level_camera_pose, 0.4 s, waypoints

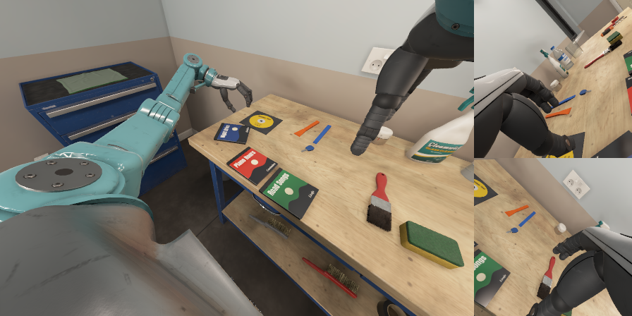R 190 125 189, 0 100 0, 68 0 73, 96, tips 15 -12 123, 21 106 124, 4 106 125. L 14 297 586, 46 88 -10, -86 47 19, 50, tips 15 -14 125, 21 -79 125, 4 -79 125. Camera 436, 0 71 71, 100 0 0
R547531297500600500568500573096t500500500i500500500m500500500 L504574396546588490414547519050t500500500i500500500m500500500

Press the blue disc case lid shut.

L501571397546588490414547519050
